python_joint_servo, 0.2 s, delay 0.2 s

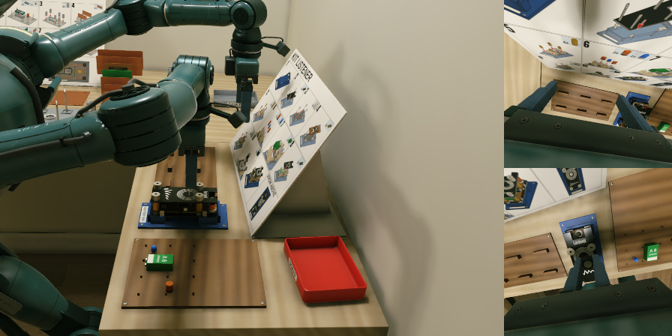R joints 107 6 -98 90 -73 84 -98, 410 50 92, 0 0 -100, -1 -100 0, 19. L joints 112 44 -101 80 105 -97 35, 524 273 155, 0 0 -100, 0 -100 0, 110. Torso joints 285. Base. Camera 409 -849 584, 12 88 -46, 99 -9 7
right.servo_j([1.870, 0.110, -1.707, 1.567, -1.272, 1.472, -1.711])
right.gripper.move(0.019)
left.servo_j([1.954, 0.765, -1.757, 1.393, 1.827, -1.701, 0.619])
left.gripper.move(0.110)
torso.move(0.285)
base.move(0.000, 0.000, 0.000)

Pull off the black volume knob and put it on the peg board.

right.servo_j([1.865, 0.308, -1.755, 1.589, -1.291, 1.477, -1.890])
right.gripper.move(0.000)
left.servo_j([1.956, 0.764, -1.756, 1.390, 1.828, -1.703, 0.618])
torso.move(0.284)
